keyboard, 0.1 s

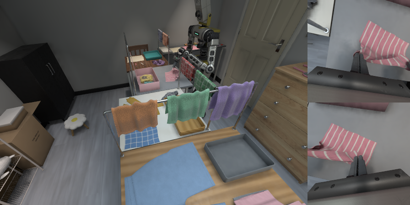R 215 706 1564, -46 85 -24, -57 -8 82, 2. L 261 682 1368, -30 95 -6, -21 0 98, 1. Base. Camera 1583, -4 64 77, 100 6 0

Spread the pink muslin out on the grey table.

L> x1
